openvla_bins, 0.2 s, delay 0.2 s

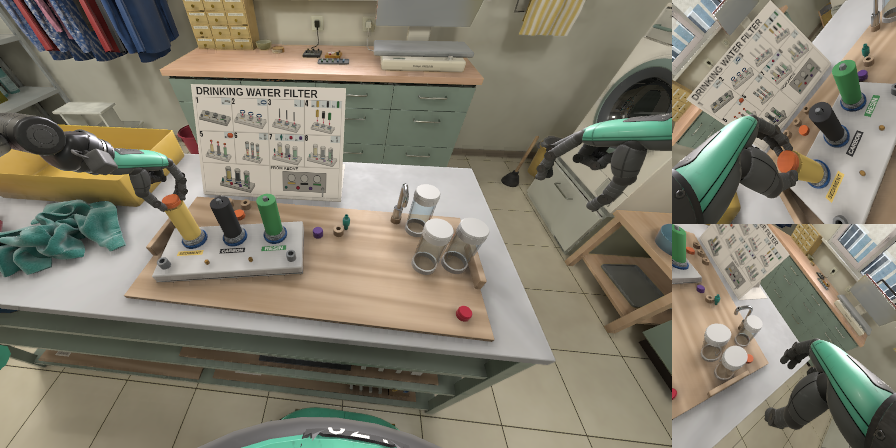R 381 -61 418, 0 66 75, -39 -69 61, 68, tips 15 5 124, 24 89 125, 6 89 125, -10 40 66, -22 39 60. L -350 -54 545, 1 67 74, -45 66 -60, 25, tips 15 -24 124, 24 -63 125, 6 -64 125, -10 -42 56, -22 -42 51. Base. Head 7 45. Camera 1391, -1 -68 -74

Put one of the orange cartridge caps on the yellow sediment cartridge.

128 128 128 128 128 128 182 128 128 128 128 128 128 128 128 128 128 128 128 128 128 128 128 127 128 128 128 128 27 128 128 128 128 128 128 128 128 128 128 128 128 128 128 128 128 128 128 128 128
